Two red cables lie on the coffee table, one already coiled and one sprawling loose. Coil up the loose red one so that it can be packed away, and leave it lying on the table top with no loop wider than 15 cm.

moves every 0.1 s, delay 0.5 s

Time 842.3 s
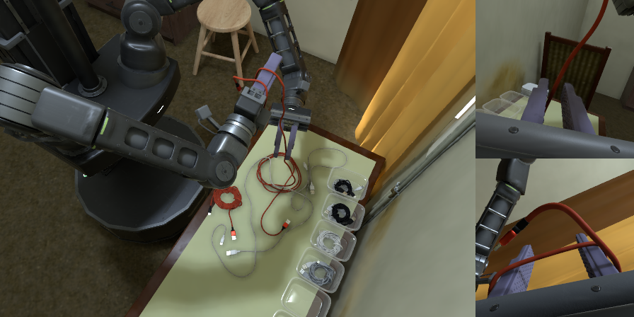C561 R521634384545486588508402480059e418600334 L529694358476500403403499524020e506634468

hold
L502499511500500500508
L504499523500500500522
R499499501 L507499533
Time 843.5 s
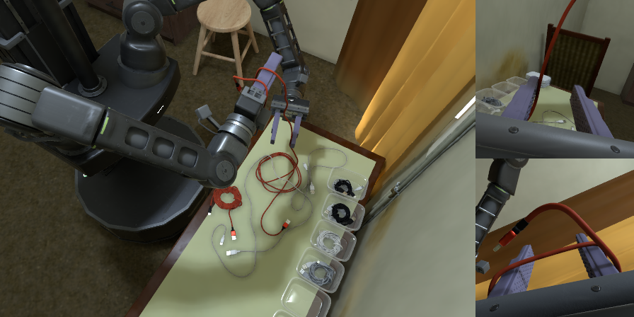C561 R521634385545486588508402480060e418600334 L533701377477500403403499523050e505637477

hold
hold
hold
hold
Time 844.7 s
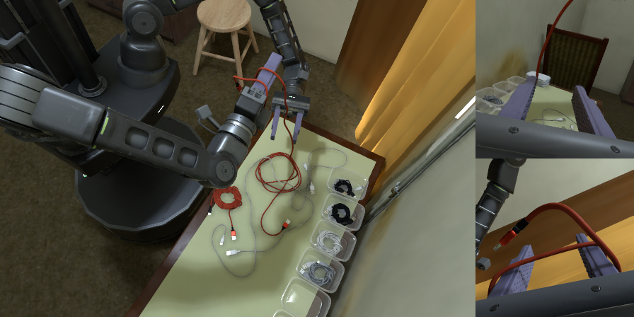C561 R521634385545486588508402480060e418600334 L533701378477500403403499523050e504637478

hold
hold
hold
L508499494e503509499
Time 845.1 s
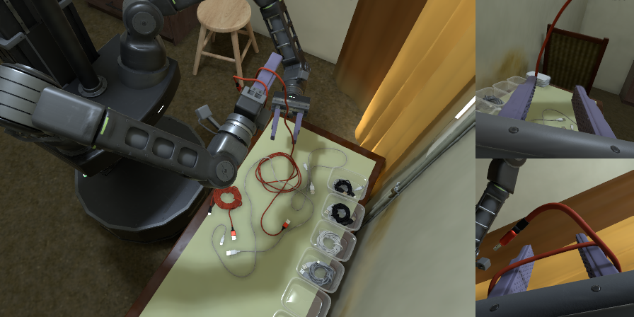C561 R521634385545486588508402480060e418600334 L533701378477500403403499523050e504637478

L516499486500501500495e506517495
L516500478e508518487
L511499471500501499490
L503499472
L497499477
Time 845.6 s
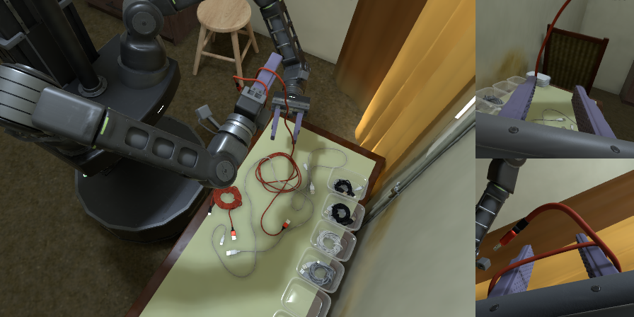C561 R521634385545486588508402480060e418600334 L534701377477500403403499523050e505638477

L497499487500499500500
hold
hold
L499499501500500500460
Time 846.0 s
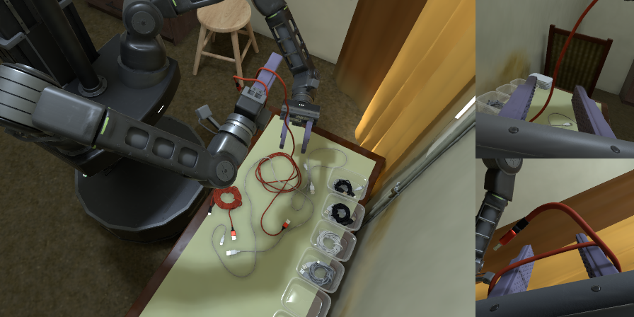C561 R521634385545486588508402480060e418600334 L540701367474500403403500526043e508644471

hold
hold
hold
hold
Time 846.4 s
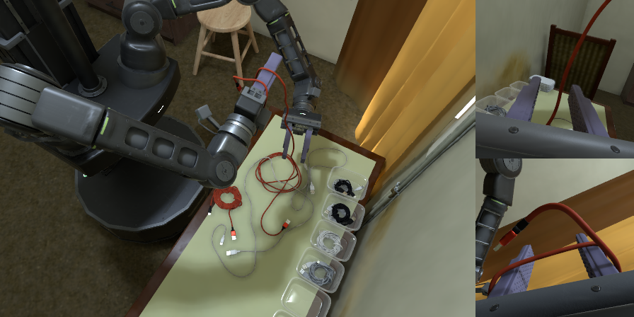C561 R521634385545486588508402480060e418600334 L539701362475500403403500525040e508644469

hold
hold
hold
hold
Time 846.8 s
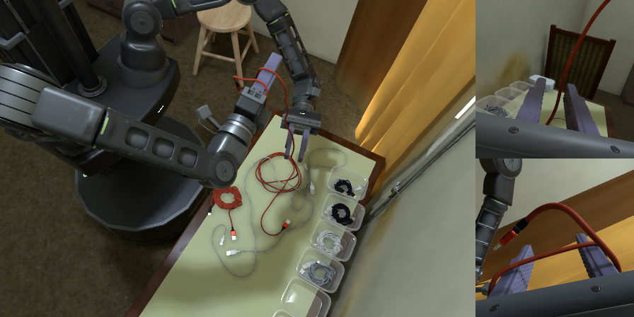C561 R521634385545486588508402480060e418600334 L539701362475500403403500525018e508644469

hold
R500499499500503500500 L495491504500496494500
R501499499500506500500e492498497 L491482510500493487500
R501498499500509499500 L486473517500490480500
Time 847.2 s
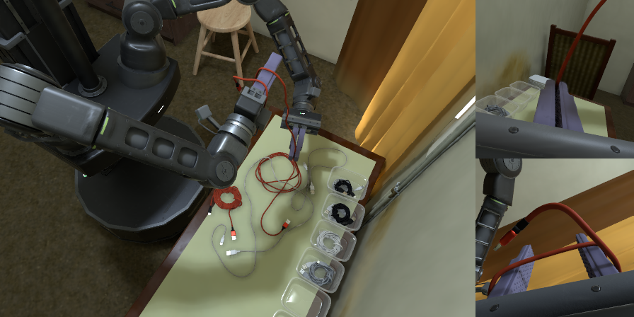C561 R521634385545486588508402480060e418600334 L539701362475500403403500525004e508644469

R503499497500512500500 L482467520499487475500
R504498497500514500500 L479461524499485471500
R504499496500515500500 L477458526499485469500
R504499495500515501500 L476457526499486468500
R504499496500514501500 L477455526499487467500
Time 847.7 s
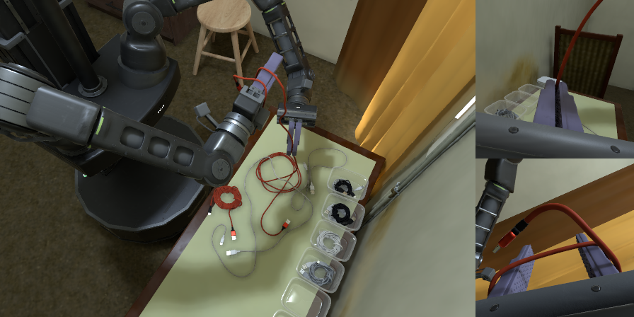C561 R522634384552486584506402480060e414599333 L536694367486503401403517515004e503633478

R503499497500511500500 L479451526501492466500
R501500498500507500500 L481446524504498467500
L484443518505501469500
R499499499500501500500 L487440512503503472500
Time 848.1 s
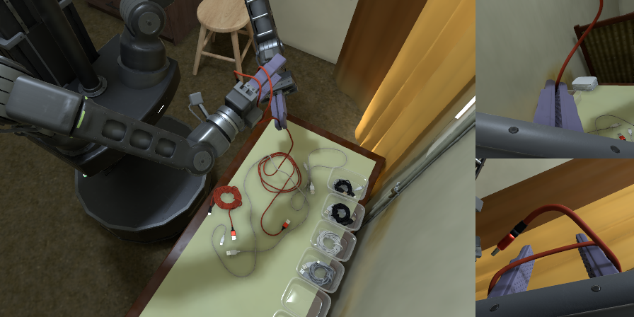C561 R524634382570486571502402479060e408594335 L527677378511504401420559493004e485612492

L491437503502505477500
L496436495501505482500e460486473
L500438488500506486500e475495494
L505443484500507489500e491500506
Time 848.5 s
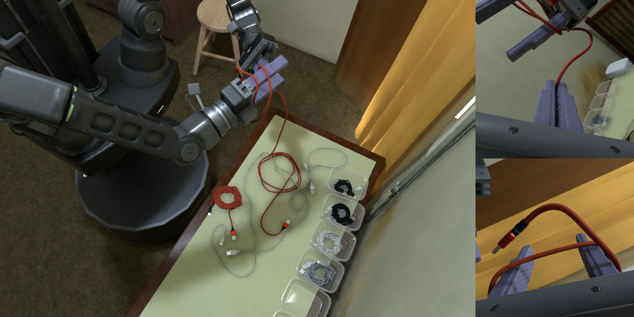C561 R525634382577486562500402478060e405593336 L519655389520502402458590493004e458588481

L512456476501507493500
L516468469501507498500
L514483464503505503500
L510495463505503508500
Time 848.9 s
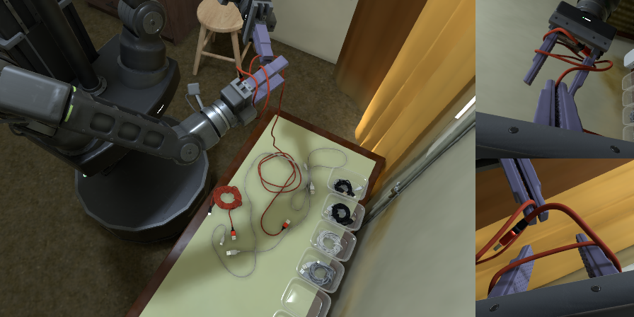C561 R525634381577486562500402478060e405592336 L517628387514501401485599499004e439581468

R497499501500496500500 L501501464506501515500
R496499502500492500500 L495504467507500521500
R494500503500487499500 L497506476506501526500
R492501507500483499500 L502507485505503530500
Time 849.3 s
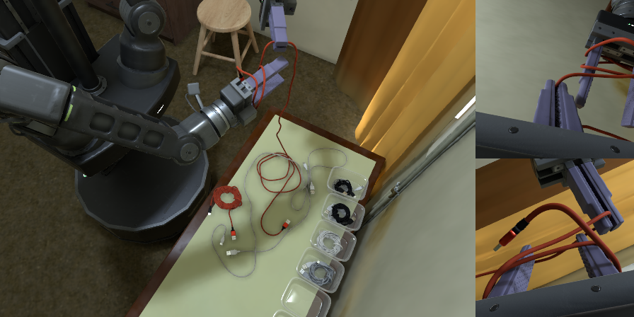C561 R526634381577486562500402478060e405592336 L524615374503504400489599504004e448583474

R491502510499480499500 L508506491504505534500
R490502511498480499500 L510505495503506535500
R490503511498484499500e516515492 L511505496503506531500
R491503511498489498500e511512492 L510505496503504526516
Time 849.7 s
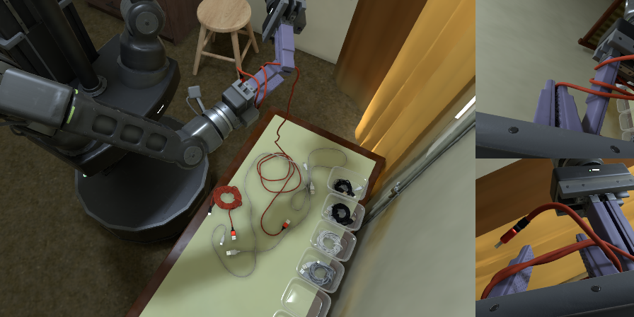C561 R525633381570486570502403477060e408594335 L523618361498515401461591514004e458587476

R491502510498493497500 L508501496502500516500
L507498496500498506500
hold
L503499497500498502500
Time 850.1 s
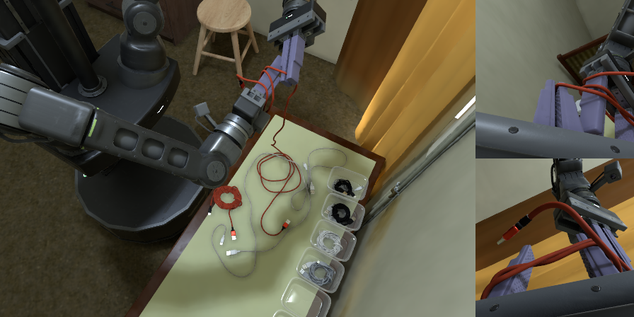C561 R523633381551486585510403478060e415601331 L526622360479516404425561527004e475596477

L504502498500497506500
R496500506 L506507498500497512500
L505513499500498520500
L506518500499498525500
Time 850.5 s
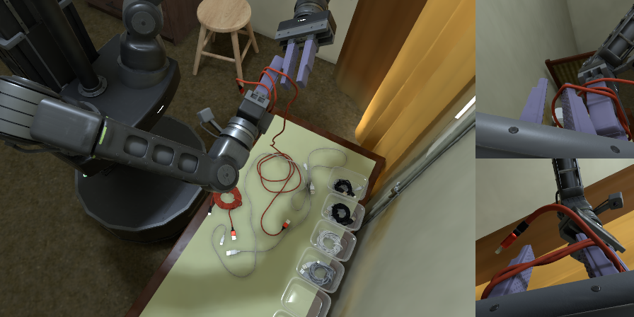C561 R522634382546485588511403478060e417603330 L527622359474514404418550529022e480599477

L506523500499498527500
L506528500500498526500
L503541501500499516500
L499553501500499506500
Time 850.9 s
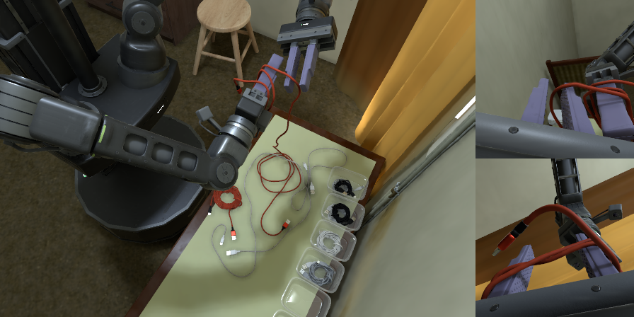C561 R521634384545486588509403480059e417602330 L530626358475510404410534527020e482601476

L497559501e521530505
L495560500
L495560499
L494560498
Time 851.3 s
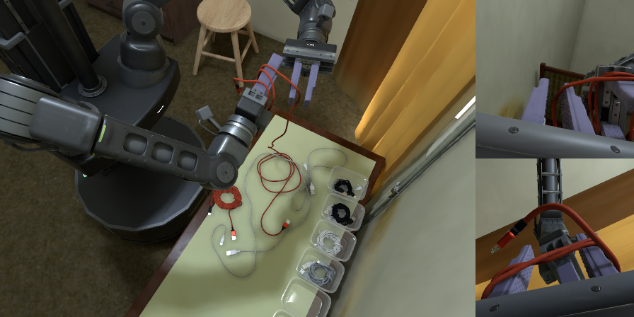C561 R521634384545486588509402480059e417602330 L532639358475501403403501525020e490609477

L494559499
L493559499
L494555499
L495548499
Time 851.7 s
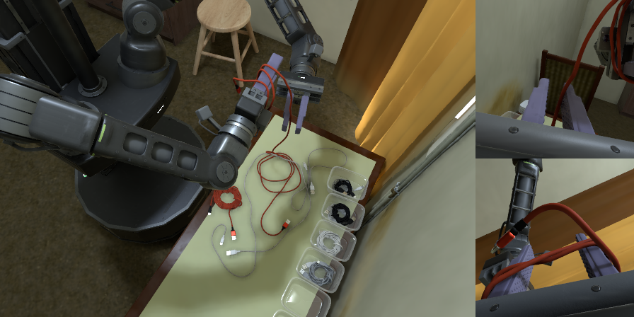C561 R521634384545486588509402480059e417602330 L531666358476500403403499524020e499623479

L496537499
L497526500
L498513500
L498503500500500500500
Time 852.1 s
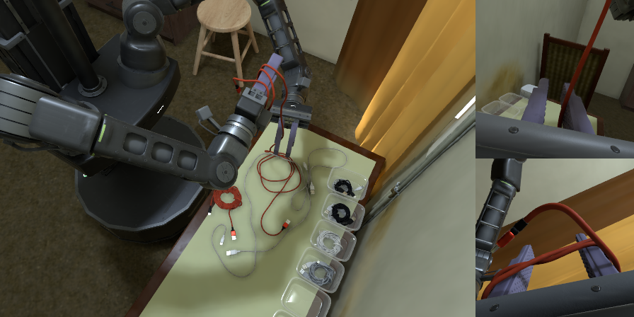C561 R521634384545486588509402480059e417602330 L529692358476500403403500524020e505639477

hold
hold
hold
L502499508500500500503
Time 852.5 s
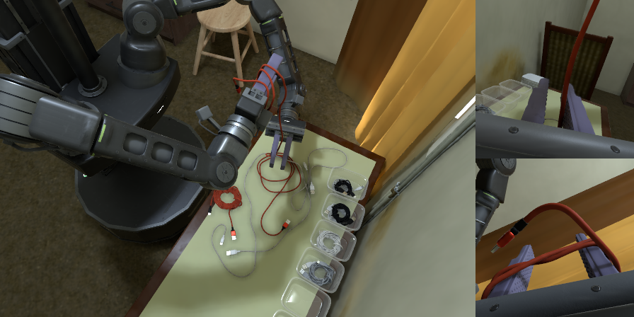C561 R521634384545486588509402480059e417602330 L528705358476500403403500524020e507648475

L504499517500500500508
L506499524
L506499527500500500510
L505499524
L504499518
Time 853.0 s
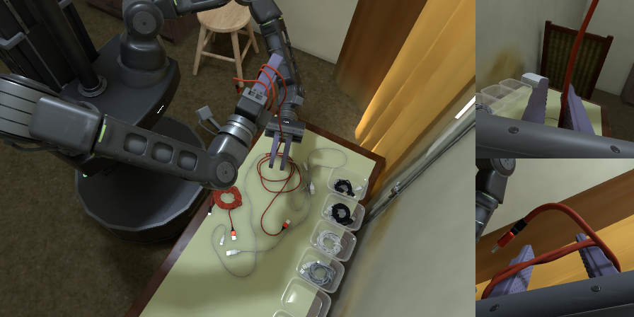C561 R521634384545486588509402480059e417602330 L528704359476500403403499524020e507648476

L502499509
hold
L499499500
L499499500500501500470
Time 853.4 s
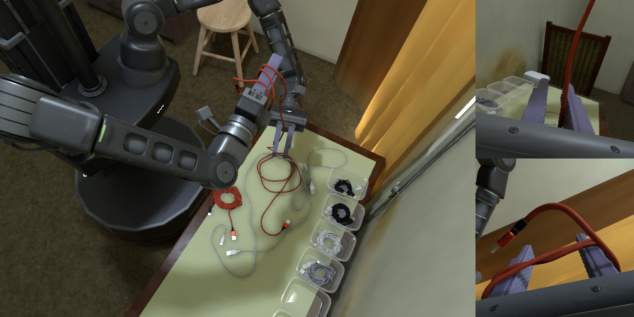C561 R521634384545486588509402480059e417602330 L531704370476500403403499524020e505646481

hold
hold
hold
hold
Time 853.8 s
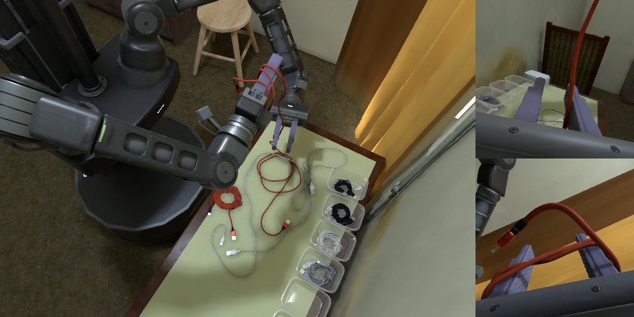C561 R521634384545486588509402480059e417602330 L531704372476500403403499524030e505645482

hold
hold
hold
hold
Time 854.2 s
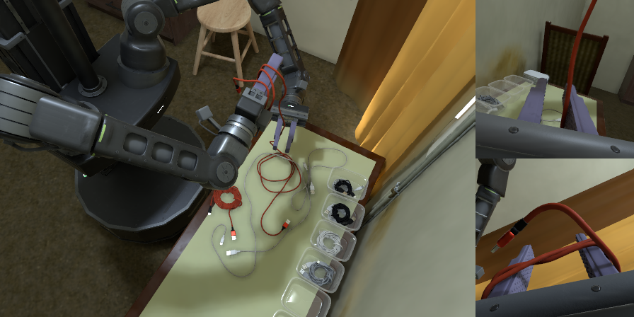C561 R521634384545486588509402480059e417602330 L532704372475500403403499525016e505646481

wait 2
L496499501500500499540
L494499501500500499540
L495499501500500500540
L498499501500500500540
L499500500500500500539
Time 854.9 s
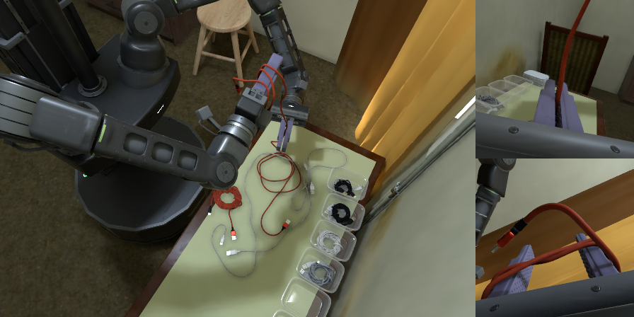C561 R521634384545486588509402480059e417602330 L532704372475500403403499525004e505646481

hold
L499499500
hold
hold
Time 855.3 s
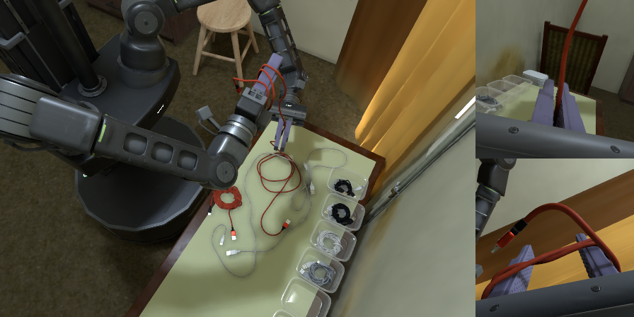C561 R521634384545486588509402480059e417602330 L530704372475500403403500525016e505645482

hold
hold
L491499503
L483499506
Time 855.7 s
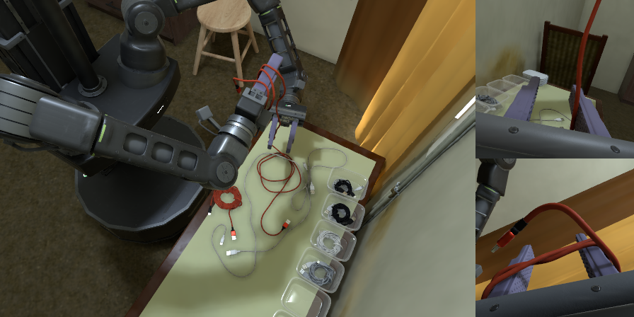C561 R521634384545486588509402480059e417602330 L530704373475500403403500525050e505645482

L484499510
L488499512
L493499508
hold
L499499500500500500500
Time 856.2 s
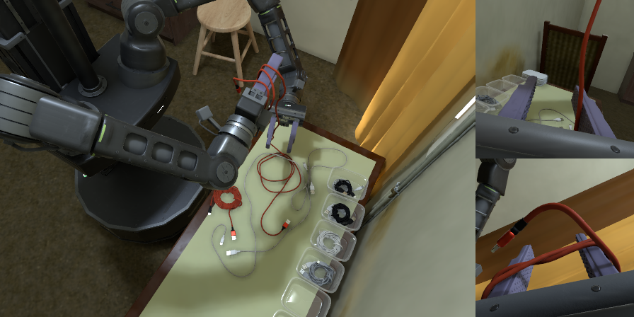C561 R521634384545486588509402480059e417602330 L528704373475500403403499525050e504644484

hold
hold
hold
hold
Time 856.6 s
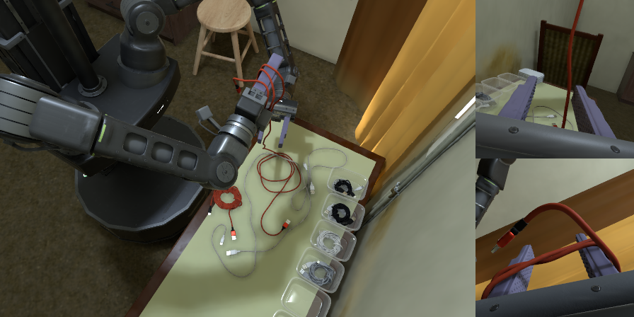C561 R521634384545486588509402480059e417602330 L524704377475500403403500525050e503642487

hold
hold
hold
hold
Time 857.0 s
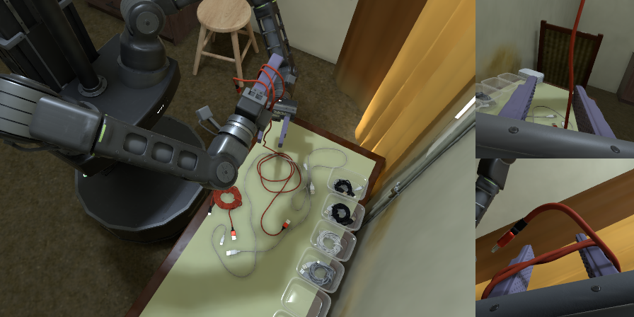C561 R521634384545486588509402480059e417602330 L524704377475500403403500525050e503642487

hold
hold
hold
hold
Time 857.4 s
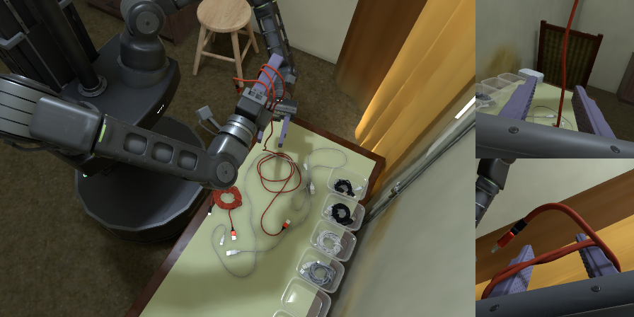C561 R521634384545486588509402480059e417602330 L524704377475500403403500525050e503642487

hold
L493499500
L488499500500500500460
L491499500500500500460
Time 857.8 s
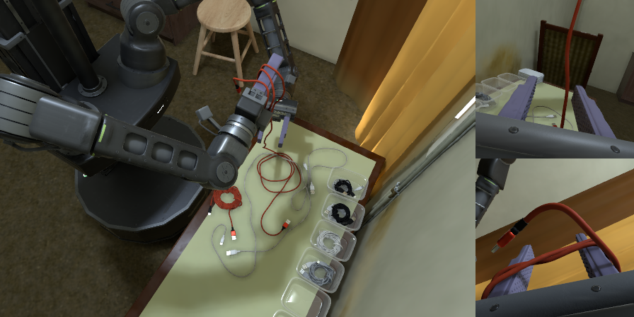C561 R521634384545486588509402480059e417602330 L524704377475500403403500525050e503642487

L496500500500500500460
hold
L499499500500500500460
L499499499500500499464
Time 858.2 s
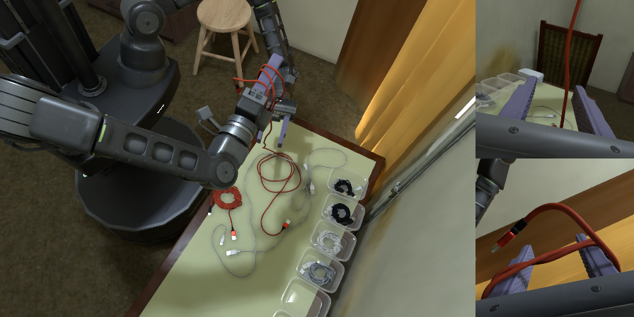C561 R521634384545486588509402480059e417602330 L522704377475500403403499525050e502641487

hold
L499499500500500500500
hold
hold
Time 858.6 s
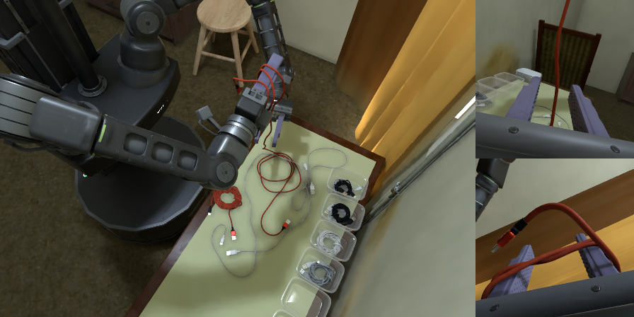C561 R521634384545486588509402480059e417602330 L520704377475500403403499525032e502641488

hold
hold
hold
R500499499500503500500 L501490500500497494500
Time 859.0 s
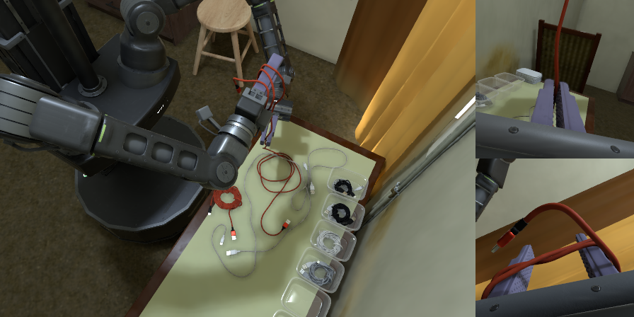C561 R521634384545486588509402480059e417602330 L520704377475500403403500525004e502641488

R501499499500506500500e492498497 L502481500500493487500e489484514
R502498499500509500500 L503471501500490480500
R503499498500512500500 L504463502499487475500
R503499497500514500500 L504457502499485471500
R504499496500516500500 L504454503499484469500
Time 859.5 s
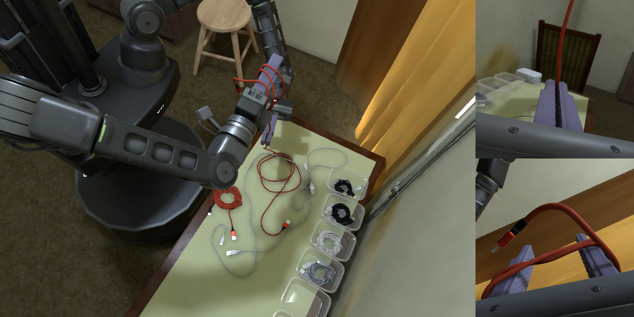C561 R522634384547486587508402480059e416602330 L521703377477501403403503523003e501640489

R504499497500515500500 L503452505499485468500
R503499497500513500500 L500450508499486467500
R502499498500510500500 L494447515501491467500e458460505
R501500498500507500500 L488447520503497468500e450446489
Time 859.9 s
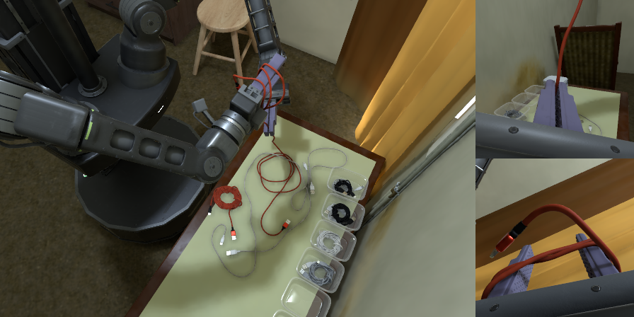C561 R523634383561486578505402479059e410598331 L523688378497505400408538504003e491627498

R500499499500504500500 L488461515503500477500e460455480
R499499499 L492474507501501486500
L496478504500501490500
L496479504500501491500e482479478
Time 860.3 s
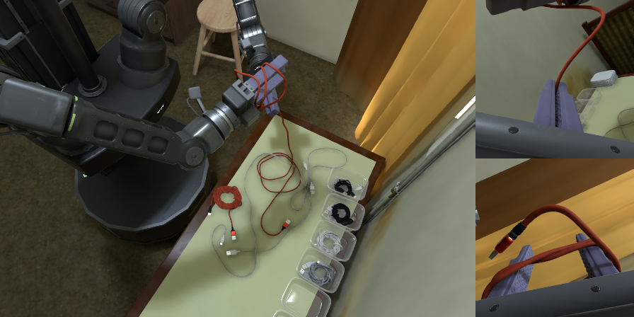C561 R525634382576486564500402478059e405595333 L522663383519502402442581490003e474611503

L495480504500501492500e483486486
L494481503501501492500e485499508
L494469500501502490500e484516537
L496450496502504486500e484528550
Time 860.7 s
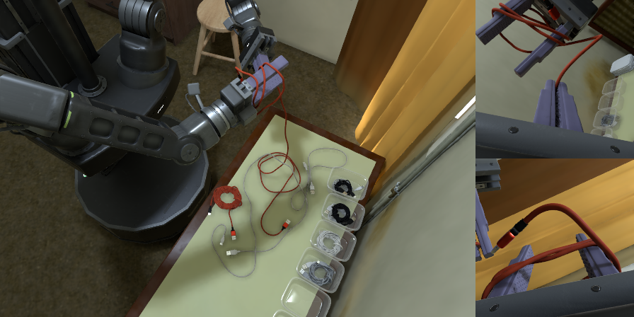C561 R526634381577486562500402478059e404594333 L519653387519501402460591493003e459594493

L500441493502505485500e492527538
L504443488502505487500e505517518
L509453479501506492500e519506499
L515465471501506497500e530496482
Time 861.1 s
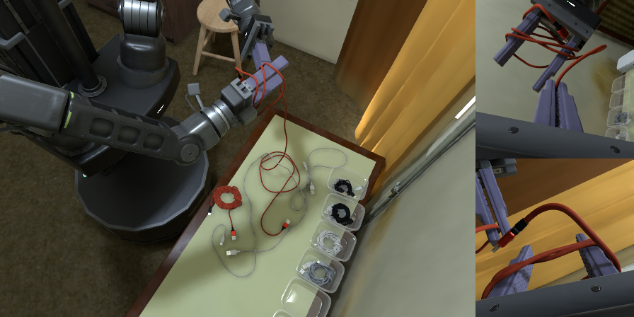C561 R525634381577486562500402478059e405594333 L517643387517500401472596495003e452594497

L515480465503505502500e527485467
L511492461505504505500
R497499500500498500500 L504501462506502511500
R496499501500494500500 L496505465506499518500
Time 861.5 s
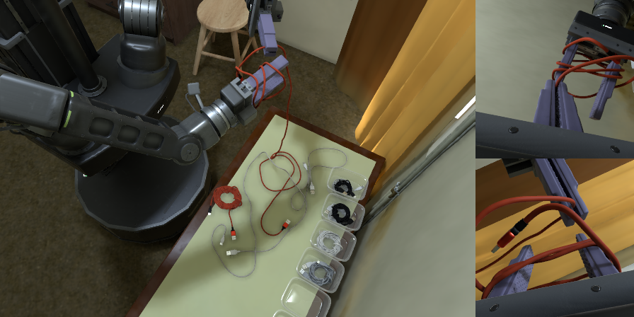C561 R525634381577486562500402478059e404594333 L520620381509501400490600500003e454601506

R496499503500489500500 L495507474506500525500
R494499504500484500500 L500509484506503529500
R494500504500482500500 L505510492505505532500
R493500504500481500500 L507510497505506534500
